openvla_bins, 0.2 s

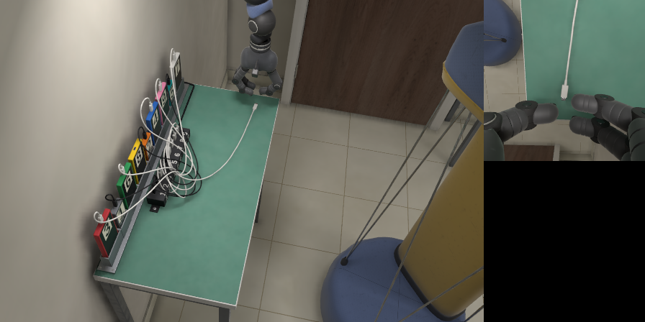R 47 -221 1462, -3 62 79, -97 -21 13, 14, tips 0 -19 158, 15 17 160, -15 17 160. Base. Camera 1889, 4 -61 -79

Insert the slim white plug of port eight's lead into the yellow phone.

127 135 133 130 129 132 23 128 128 128 128 128 128 128 128 128 128 128 128
